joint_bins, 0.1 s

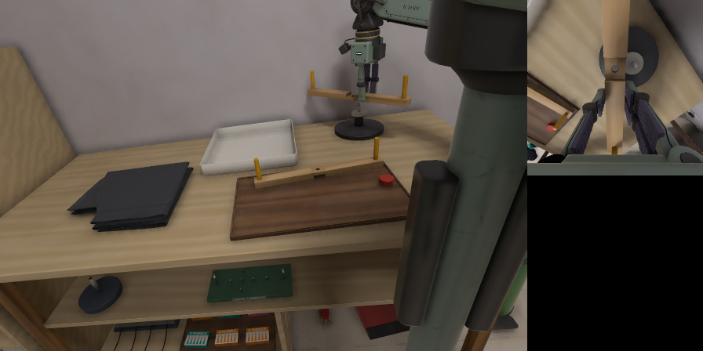R joints 27 108 -82 72 -75 102 -5, 805 118 145, 0 0 -100, 80 -60 0, 29. Torso joints 550. Base. Camera -95 243 417, 84 21 -51, 16 -98 -15

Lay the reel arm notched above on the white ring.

128 128 128 126 127 128 126 1 128 128 128 128
